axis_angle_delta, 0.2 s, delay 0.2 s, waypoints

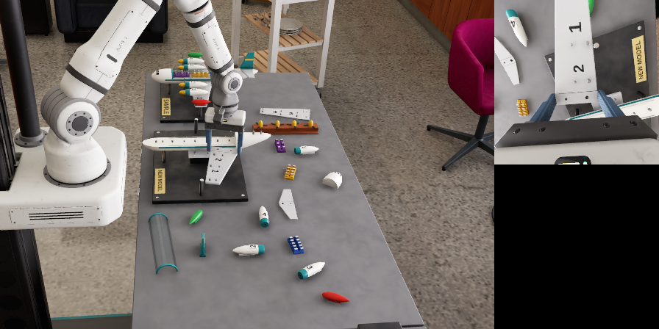R 452 202 126, 0 -1 -100, -97 24 0, 79. Base. Camera 288 -1293 1073, 13 82 -55, 99 -12 5

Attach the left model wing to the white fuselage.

position: -5.8 5.3 -2.4; rotation: 0.04 0.03 1.00 12.9; gripper: 6.9
base: 0.0 0.0 0.1
